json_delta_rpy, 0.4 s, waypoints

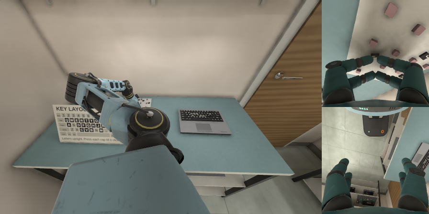R 284 -6 1236, 0 0 -100, 0 100 0, 112, tips 19 -66 131, 19 66 131, -19 66 131, -19 -66 131. L 30 702 814, 27 5 -96, -21 98 0, 5, tips 19 10 109, 19 -12 110, -19 -7 108, -19 7 108. Base. Head 77 42. Camera 69 84 1376, 16 72 -68, 98 -22 0

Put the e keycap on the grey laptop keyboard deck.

{"right": {"position": {"x": -0.2, "y": 0.0, "z": 0.0}}, "left": {"position": {"x": 2.0, "y": 0.8, "z": -1.2}, "grip": 0.07, "thumb": {"thumb_x": 0.0, "thumb_y": 2.5, "thumb_z": 0.0}, "index": {"index_x": 0.0, "index_y": -2.5, "index_z": 0.0}, "middle": {"middle_x": 0.0, "middle_y": -2.5, "middle_z": 0.0}, "ring": {"ring_x": 0.0, "ring_y": 2.5, "ring_z": 0.0}}, "base": {"forward": 0.0, "left": 0.1, "turn_left": 0.0}, "head": {"pan": -0.1, "tilt": 0.0}}
